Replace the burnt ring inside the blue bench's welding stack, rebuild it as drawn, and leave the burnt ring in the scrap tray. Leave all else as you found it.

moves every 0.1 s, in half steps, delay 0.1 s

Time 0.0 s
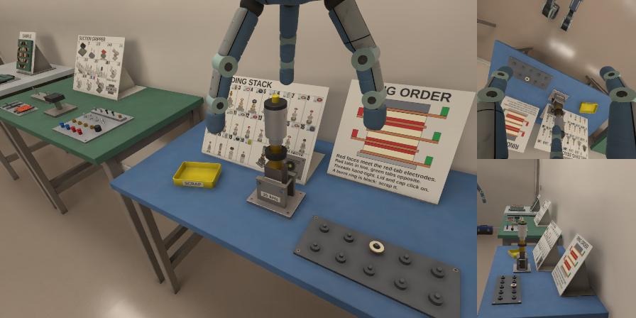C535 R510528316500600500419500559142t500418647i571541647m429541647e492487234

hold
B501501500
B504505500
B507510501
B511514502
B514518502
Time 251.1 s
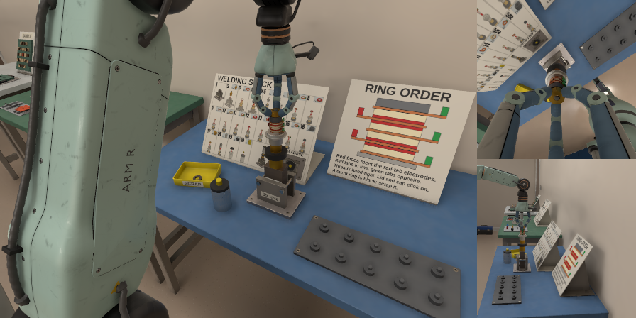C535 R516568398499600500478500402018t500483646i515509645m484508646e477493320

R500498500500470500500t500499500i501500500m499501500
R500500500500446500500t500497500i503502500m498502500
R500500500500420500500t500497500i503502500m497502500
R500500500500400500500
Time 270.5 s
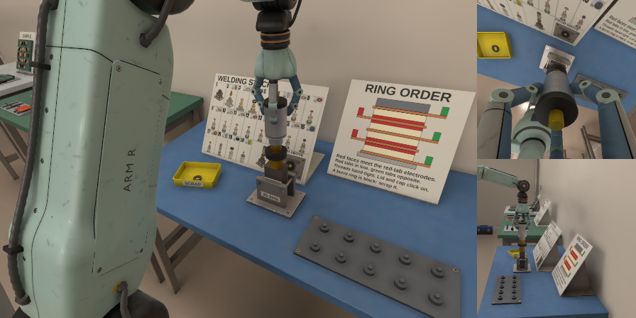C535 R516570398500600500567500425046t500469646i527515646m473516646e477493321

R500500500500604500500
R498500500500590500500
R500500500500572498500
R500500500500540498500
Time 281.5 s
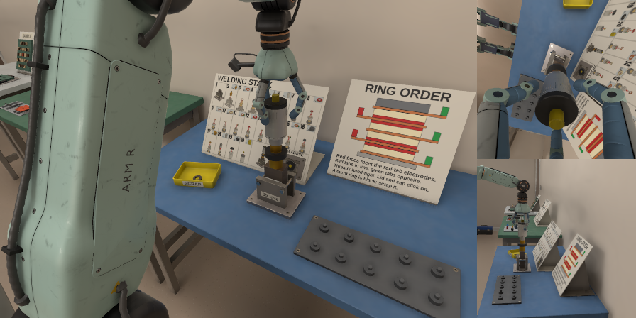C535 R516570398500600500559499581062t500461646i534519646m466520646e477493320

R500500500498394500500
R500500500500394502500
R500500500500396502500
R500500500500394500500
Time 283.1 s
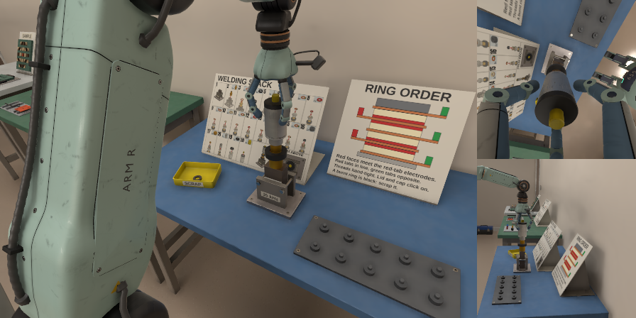C535 R516570398500600500433500425062t500461646i534519646m466520646e477493321

hold
Rt500504500i496498500m504497500
hold
Ri496498500m504498500
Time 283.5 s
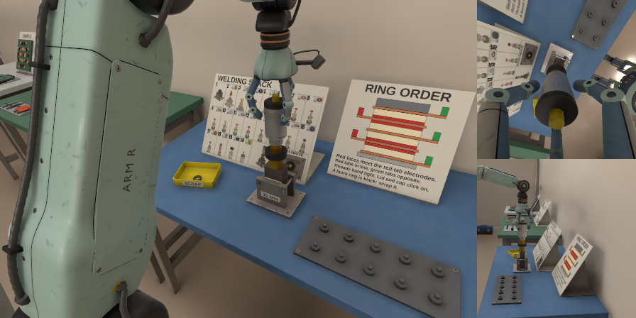C535 R516570398500600500435500424059t500463646i532519646m467519646e477493321

Rt500504500i496498500m504498500
Ri496498500m504498500
Rt500504500i496498500m504498500
Rt500504499i493496498m506496498
Rt500516495i478487491m521488491
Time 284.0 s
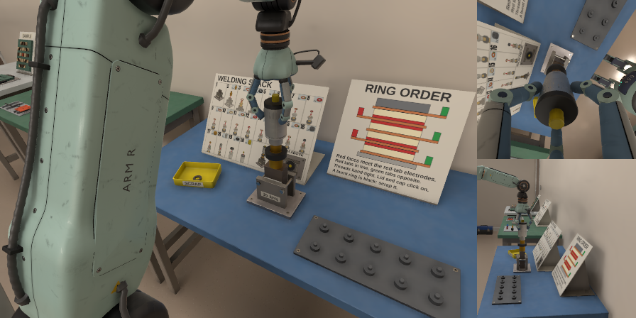C535 R516570398500600500435500424048t500467646i528516646m472516646e477493321

Rt500528488i466480480m534480480
Rt500531485i462478475m537479476
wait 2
R500498500500504500500t500529486
R500498500500528500500i464477476
R500498500500558500500
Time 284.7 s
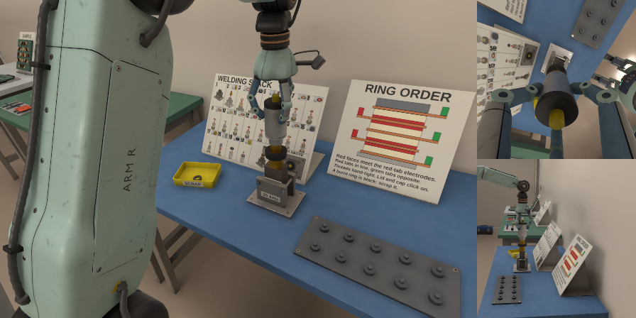C535 R516570398500600500428500430046t500469645i527516646m474516646e477493321

R500498500500582498500
R500498500500598498500
R500498500500606500500
R500498500500604500500
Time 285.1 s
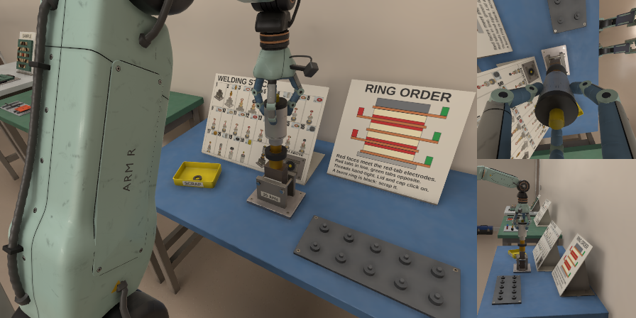C535 R515570398500600500401500484046t500469645i527516646m474516646e477493321

R500498498500604498500
R500498498500606498500
R500498500500608500500
R500498500502606500500
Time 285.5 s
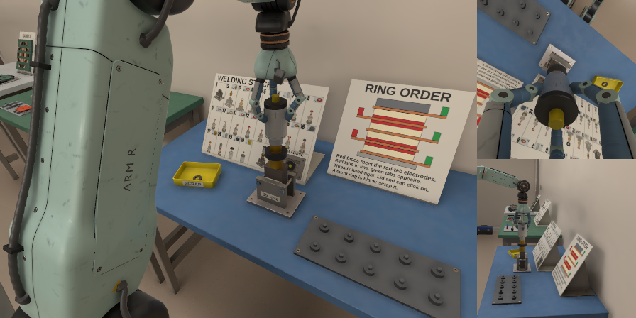C535 R516570398500600499420501560046t500469646i527516646m474516646e477493321

R500498498500606498500
R500498498500606498500
R500498500500608500500
R500498500500606500500
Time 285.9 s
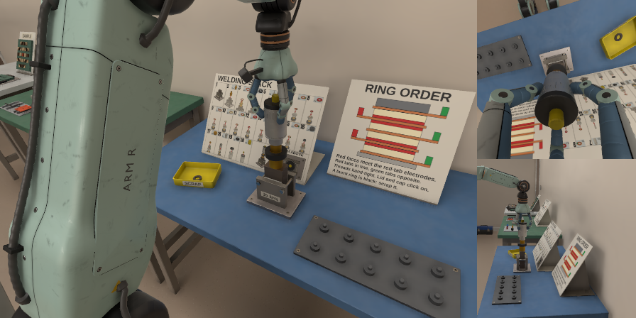C535 R516570398500600500498500600046t500469645i527516646m474516646e477493321

R500498500500608500500
R500498500500608498500
R500498500500608498500
R500498500500606500500
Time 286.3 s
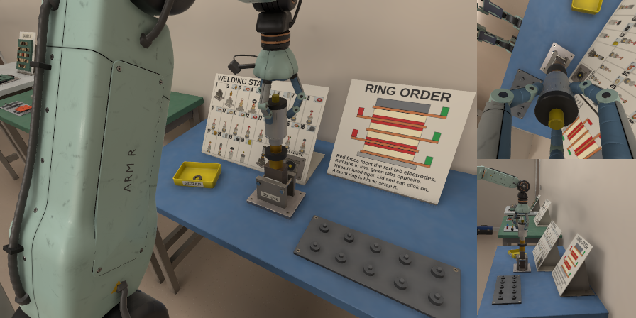C535 R516570398500600500564500577046t500469646i527516646m474516646e477493321

R500498500500608500500
R500498500500608500500
R500498500500606498500
R500498500500606498500
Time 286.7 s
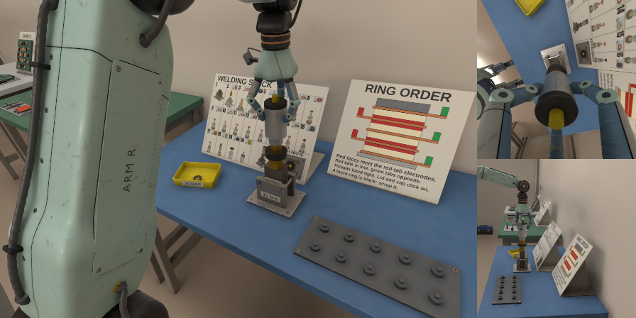C535 R516570398500600500600500496046t500469646i527516646m474516646e477493321

R500498500500606500500
R500498500500604500500
R500498500500606500500
R500498500500606500500
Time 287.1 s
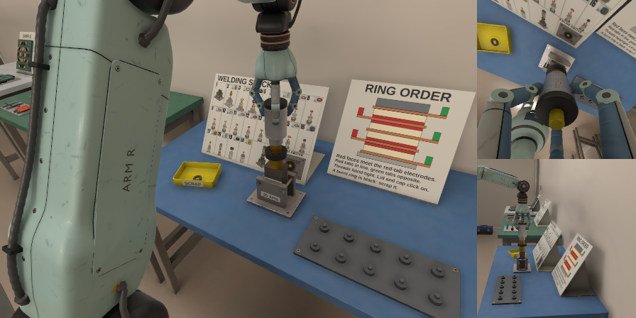C535 R516570398500600500574500432046t500469645i527516646m474516646e477493321

R500498500500606500500m535478477
R500498500500604500500
R500498500500590500500
R500498500500572500500
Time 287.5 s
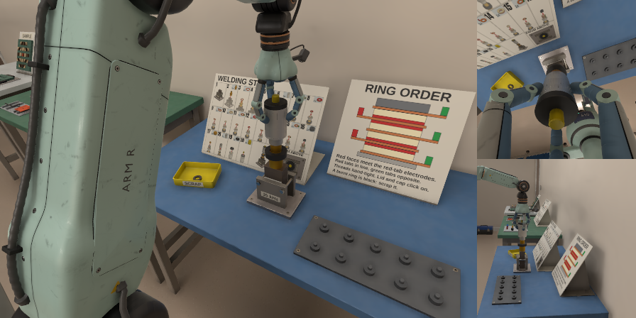C535 R516570398500600500504500400046t500469646i527516646m474515646e477493321

R500498500500540500500
R500498500500514500500
hold
hold
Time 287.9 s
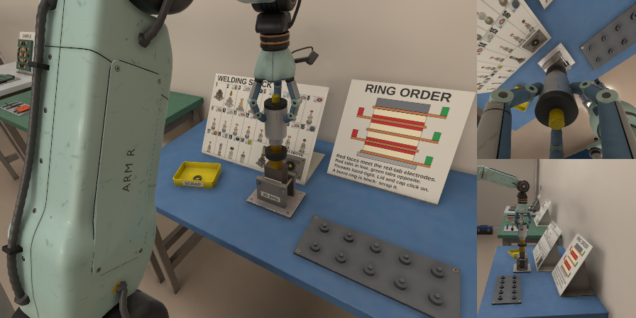C535 R515570398500600500478500402046t500469645i527516646m474515646e477493321

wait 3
R500496500
hold
hold
R500496500500496500500t500516495i479487491m520488492
R502496500500490500500t500499500i499500500m501500500
R500496500500470500500t500498500i502501500m499501500
R500498500500444500500t500496500i504501500m497502500
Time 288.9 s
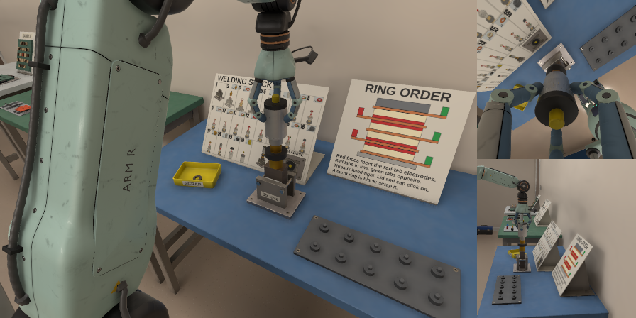C535 R516570398500600500482500402048t500468646i527517647m472516646e477493321

R500498500500418500500t500495500i505502500m496503500
R500500500500400500500t500495501i505502500m495503500
R500500500500394502500i503502500
R500500500500392502500m498501500
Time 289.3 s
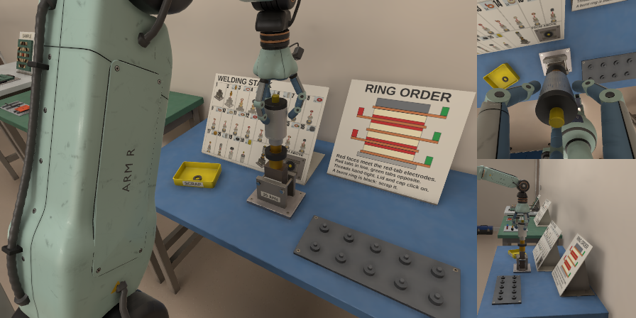C535 R516570398500600500539500408059t500462646i532519647m468519647e477493321

R500502500500390500500
R500500500500392500500
R500500500500392500500
R502500500500390500500
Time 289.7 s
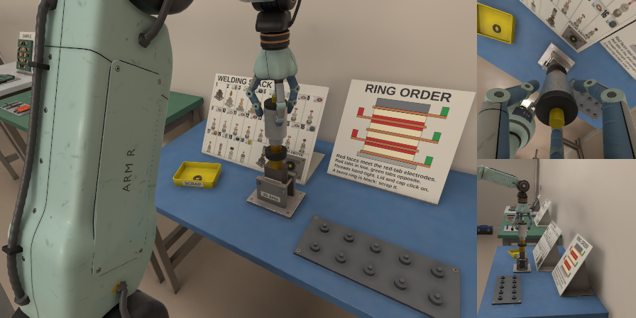C535 R515570398500600500594500466062t500461647i534520647m466520647e477493321

R500500500498388500500
R500500500498390500500
R500500500500392502500
R500500500500392502500
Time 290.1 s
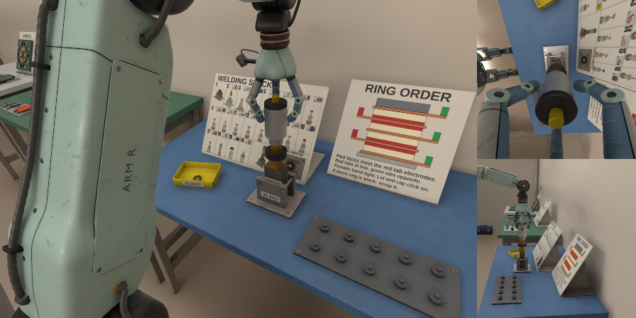C535 R516570398500600500583500556062t500461647i534520647m466520647e477493321

R500500500500392500500
R500500500500392500500
R500500500500392500500
R500500500500390500500
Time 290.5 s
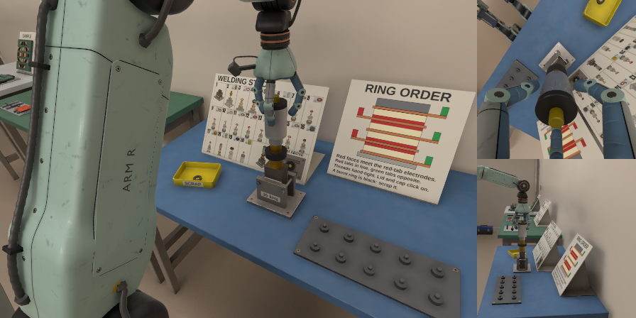C535 R516570398500600500524500597062t500461647i534520647m466520647e477493321

R500500500498392500500
R500500500498394500500
R500500500500408500500
R500500500500428500500
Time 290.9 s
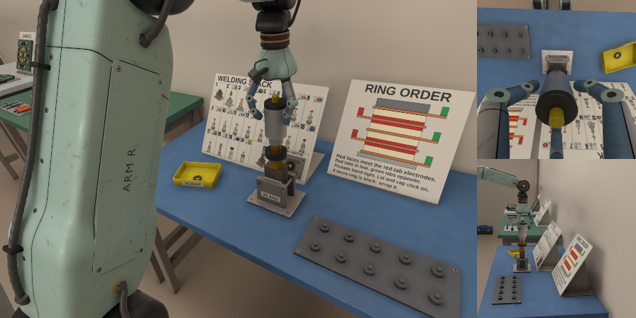C535 R516570398500600500444501583062t500461647i534520647m466520647e477493321

R500500500500456500500
hold
hold
hold
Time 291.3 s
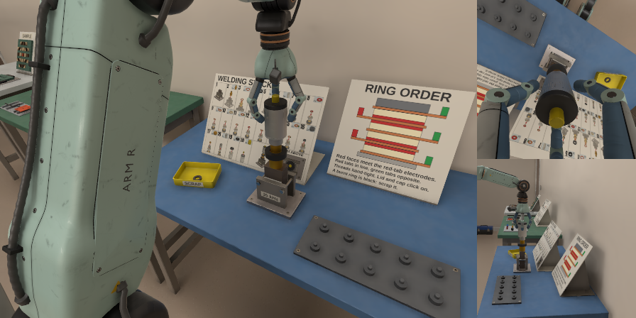C535 R516570398500600500419500559062t500461647i534520647m466520647e477493321

hold
hold
R500502500
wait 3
Rt500505500i496497500m504498500
hold
